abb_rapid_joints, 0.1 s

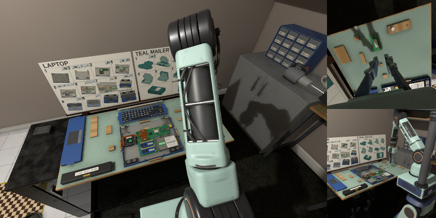R joints 0 44 -31 96 27 48 45, 515 -206 75, -1 -2 -100, -100 -5 1, 24. Torso joints 409. Base. Camera -2 117 686, 67 -16 -72, -23 -97 0
MoveAbsJ [0.1,43.8,-31.1,95.6,26.9,48.2,44.9], vmax, fine, tool0;
g_MoveTo 24.2;
Set_torso [408.7];
Set_base [0.0,0.0,0.0];

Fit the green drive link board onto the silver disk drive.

MoveAbsJ [5.4,46.3,-30.2,90.5,27.6,50.6,41.9], vmax, fine, tool0;
